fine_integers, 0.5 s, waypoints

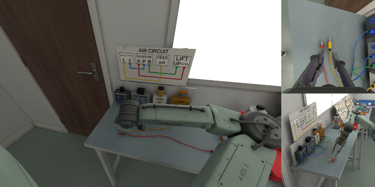R 491 292 66, 28 39 -87, 90 20 38, 25. Base. Camera 233 44 517, 72 41 -55, 50 -87 0
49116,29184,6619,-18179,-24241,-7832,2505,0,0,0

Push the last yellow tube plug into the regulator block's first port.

51615,31741,4466,-18903,-24468,-1967,2234,2,1,0
